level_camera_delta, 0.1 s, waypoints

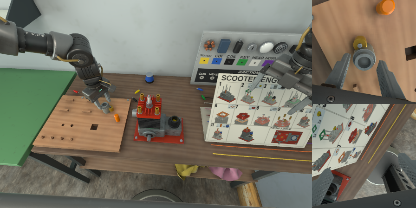R 358 341 287, 0 100 0, 62 0 -79, 110. L -251 547 428, 0 100 0, -57 0 -82, 46. Base. Camera 607, 0 79 61, 100 0 0

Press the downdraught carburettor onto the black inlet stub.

R499499499500500500500 L500507499
